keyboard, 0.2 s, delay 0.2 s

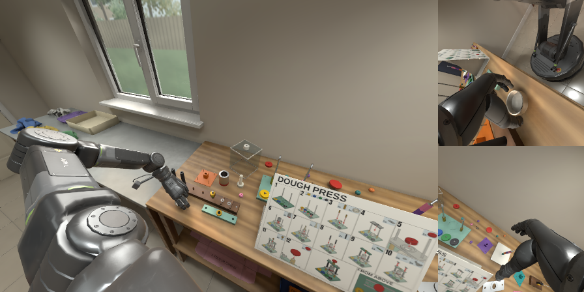R 516 145 252, 0 100 0, 42 0 91, 96, tips 15 -12 123, 21 106 124, 4 106 125, -13 107 122, -28 104 102. L -183 614 402, 16 97 16, -71 0 70, 69, tips 15 -4 124, 24 -89 125, 7 -89 125, -10 -41 66, -22 -39 60. Base. Head 40 36. Camera 643, 0 59 80, 100 0 0

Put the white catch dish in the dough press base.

L> f1
